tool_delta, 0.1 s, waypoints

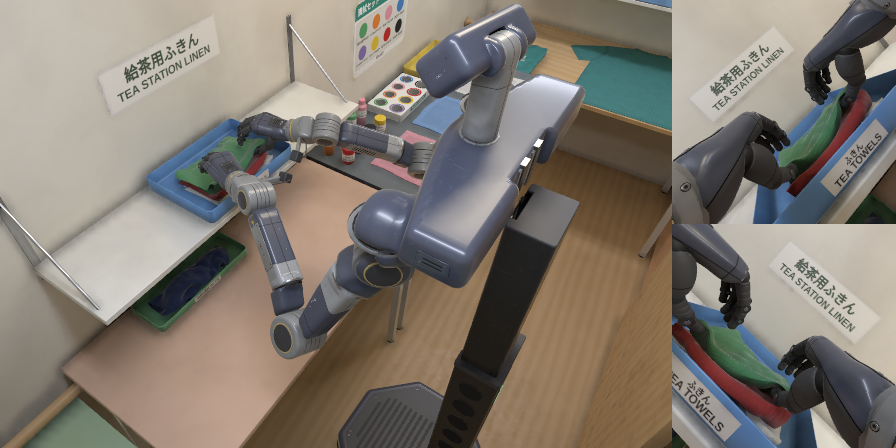R -231 860 1123, -58 78 24, -76 -62 18, 29, tips 15 25 124, 21 69 125, 4 69 126, -13 69 121, -27 71 109. L -289 861 1001, -42 78 47, 40 62 -67, 29, tips 15 -25 124, 21 -69 125, 4 -69 125, -12 -69 122, -27 -71 109. Base. Camera 1279, 0 72 69, 100 0 0

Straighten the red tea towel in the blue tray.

R503495486500500500499t500500500i500500500m500500501r500500500l499500500 L503504489501499500501t500500500i499500500m500500500r500500500l500500500 B500500500
